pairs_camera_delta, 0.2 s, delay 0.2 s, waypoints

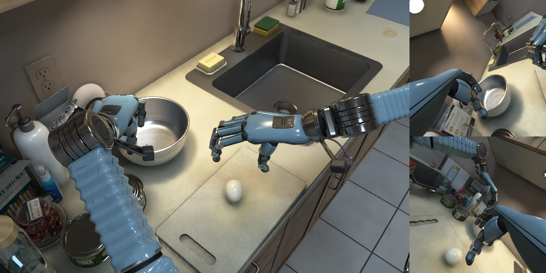R 80 51 750, -17 65 74, -96 -27 1, 90, tips 16 36 127, 25 142 128, 6 142 127, -11 143 123, -28 146 106. L -153 -5 747, 0 62 78, -6 78 -62, 56, tips 17 -53 128, 25 -125 127, 6 -125 127, -11 -126 123, -27 -129 106. Camera 724, 0 -69 -73

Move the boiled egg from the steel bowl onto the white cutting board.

done
